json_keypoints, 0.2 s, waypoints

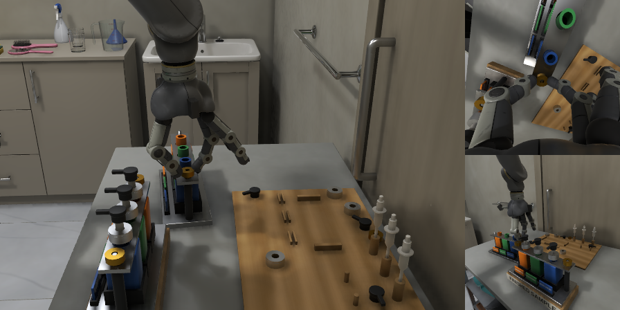R 479 253 133, 2 5 -100, 77 63 5, 19, tips 0 -23 176, 30 111 168, 0 19 178, -30 106 171. Camera 748 -539 537, -20 89 -42, 98 22 0
{"arm": {"points": [476.9, 246.5, 252.8, 463.8, 240.6, 132.0, 494.3, 265.5, 133.9], "thumb": [0.0, -23.4, 175.7], "index": [30.3, 111.1, 167.6], "middle": [0.0, 19.3, 177.7], "ring": [-30.3, 106.0, 170.7]}}

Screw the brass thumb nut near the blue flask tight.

{"arm": {"points": [475.9, 248.9, 253.6, 466.9, 254.8, 133.5, 490.9, 250.3, 133.9], "thumb": [0.0, -10.4, 170.7], "index": [30.3, 100.0, 174.6], "middle": [0.0, -0.7, 169.7], "ring": [-30.3, 96.7, 175.1]}}
